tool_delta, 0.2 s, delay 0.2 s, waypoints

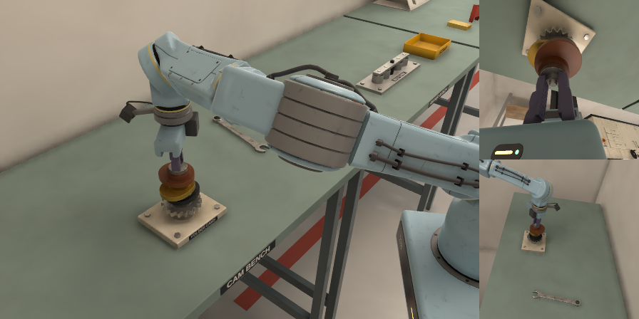R -118 494 704, 1 100 0, 6 0 100, 16. Camera 639, 0 58 82, 100 0 0

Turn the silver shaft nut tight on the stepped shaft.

R495498500500500569484
